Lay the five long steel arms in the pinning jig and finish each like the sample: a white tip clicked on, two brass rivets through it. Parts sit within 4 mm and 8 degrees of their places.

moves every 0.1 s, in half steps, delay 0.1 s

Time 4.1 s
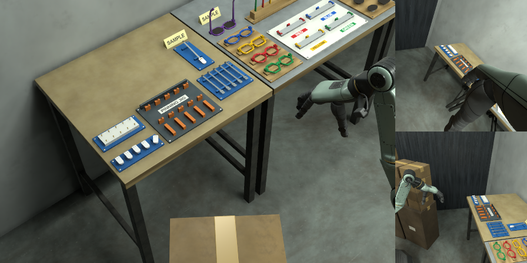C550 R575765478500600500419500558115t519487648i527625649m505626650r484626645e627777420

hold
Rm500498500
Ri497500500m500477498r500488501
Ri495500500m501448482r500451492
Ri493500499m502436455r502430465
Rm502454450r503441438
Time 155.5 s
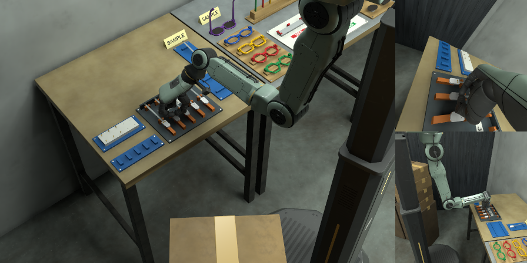C550 R462829550500600500401500485000t522547629i525564631m508553577r487551569e554773500

Rm500500507r500499507
Rt500497500m500500507r500499506
hold
R500498500m500500504
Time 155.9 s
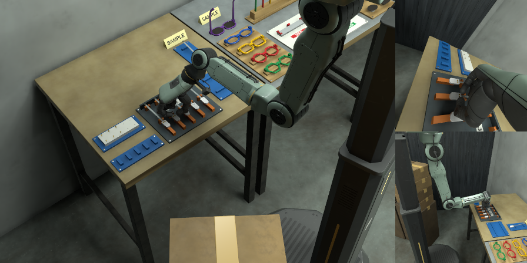C550 R462829550500600500401500485003t522540629i524571631m508553585r487549576e554773500

R500490500r500500501
R496482498
R478484491
R456492485
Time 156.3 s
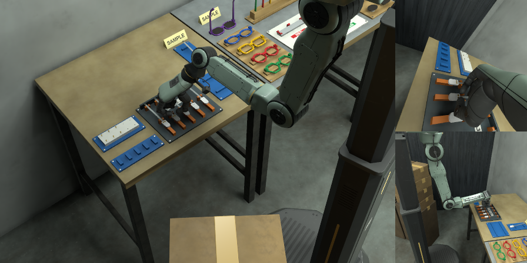C550 R462827550500600500401500485003t522540629i524572631m508552590r487549579e554773500

R433498476
R417500471
R409500467
R407498467
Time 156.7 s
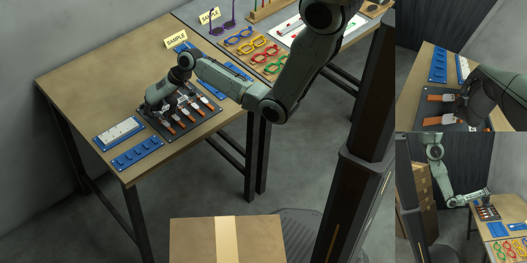C550 R448826545501600500401501485003t522540629i524572631m508552590r487549579e546771503

R407498467
R409500467
R413500469
R419498471
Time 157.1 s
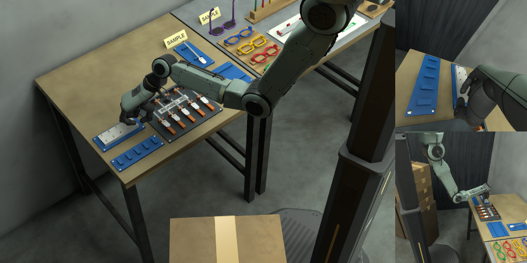C550 R428826537501600500401501484003t522540629i524572631m508552590r487549579e532766506

R441498480
R464498487
R484500493
hold
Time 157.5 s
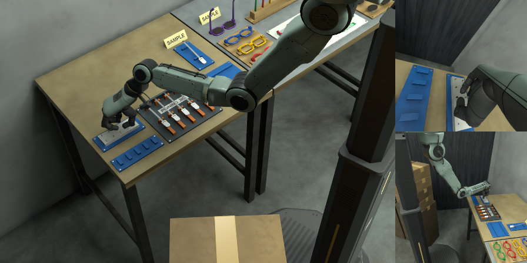C550 R415826532501600500401501484003t522540629i524572631m508552590r487549579e522761507

hold
R502510502
R502520500
R500522500
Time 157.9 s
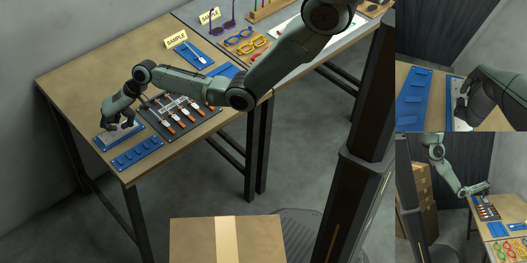C550 R414827532500600500401500485003t522540629i524572631m508552590r487549579e522761507

R500518500
hold
R500502500
hold
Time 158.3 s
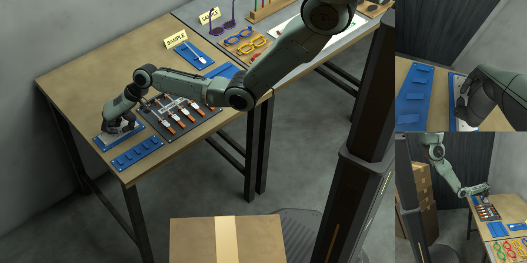C550 R414831532500600500401500485003t522540629i524572631m508552590r487549579e521761508

Rt500504499i500496499
Rt500505500i500494500
Rt500505500
Rt500504500i500495500
Rt500504500i500495500
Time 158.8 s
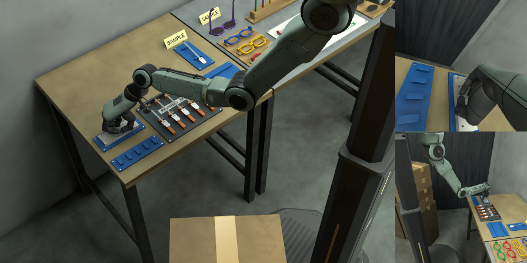C550 R414831532500600500401500485000t522544629i524568631m508552590r487549579e521761508

Rt500504500
Rt500500499i500499499
Rt501502498i501497498m500500498r500500499
Rt501503497i501496497m500499496r500500496
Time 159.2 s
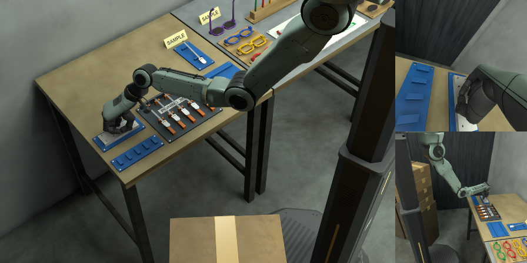C550 R414831532500600500401500485000t522548629i525564632m508552590r487549579e521761508

hold
Rm500500496r500500496
R500496502m500500496r500500497
R500490502m500500496r500500497
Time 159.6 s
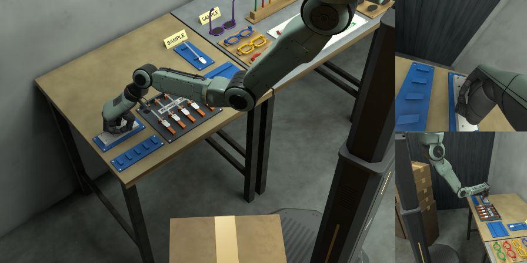C550 R414831532500600500401500485000t522547628i525563630m508552585r487549575e521761508

R504480502m500500496r500500497
R514474504
R534476513m500501497r500501498
R559488524
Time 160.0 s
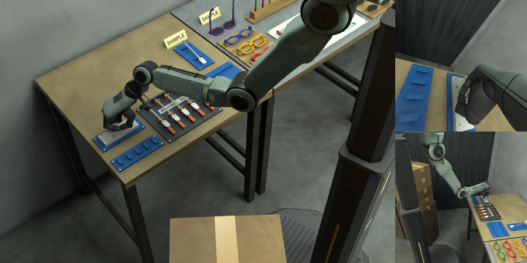C550 R415827533500600501401500485000t522547628i525563630m509552580r487549572e523762507

R581498533
R593502539m500501499r499501498
R595502539
R595502539
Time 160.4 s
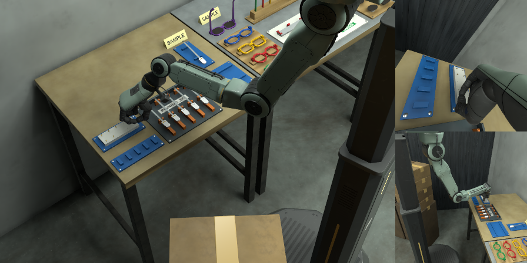C550 R432825540499600501401500485000t522547628i525563630m509553578r487550570e535767506

R597502539
R597502539
R595502539
R589502539
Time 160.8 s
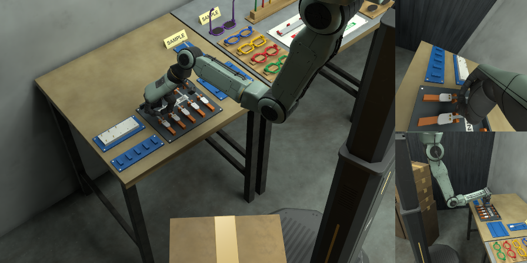C550 R452825548499600500401499485000t522547628i525563630m509554578r486551569e549771503

R573502530
R549506522
R526506511
R510504504
